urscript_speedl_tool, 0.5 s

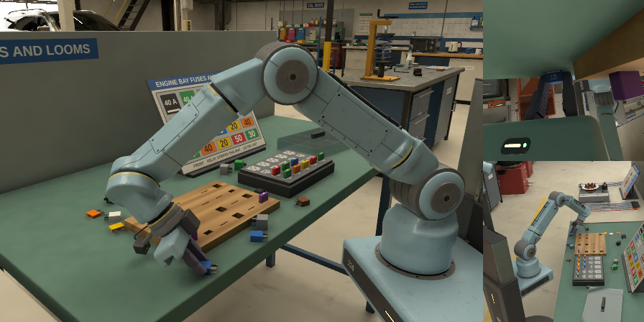R -73 412 623, 61 79 -5, 8 0 100, 22. Base. Camera 429, 0 33 95, 100 0 0

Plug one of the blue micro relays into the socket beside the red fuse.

speedl(in_tool([-0.040, 0.060, -0.031, -0.19, 0.22, -0.31]), a=5)
rq_move(212)
set_base([0.000, 0.000, 0.000])
